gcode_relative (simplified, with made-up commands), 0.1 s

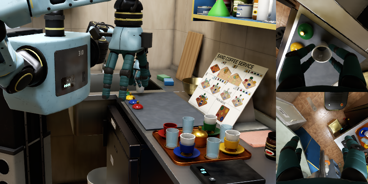R 423 -265 335, 0 0 -100, 0 100 0, 112, tips 19 -66 131, 19 66 131, -19 66 131, -19 -66 131. L 72 749 77, 0 0 -100, 37 93 0, 33, tips 19 24 131, 19 -25 131, -19 -24 131, -19 23 131. Base. Camera 710 -939 526, -35 90 -27, 93 37 3

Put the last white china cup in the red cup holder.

T2 G91 G1 X14.6 Y-16.8 Z5.8 A0.0 B0.0 C0.0 S17.7
T2 M100 (index) 0.0 1.8 -0.8
T2 M100 (middle) 0.0 2.0 -0.7
T2 M100 (ring) 0.0 -1.4 -1.0
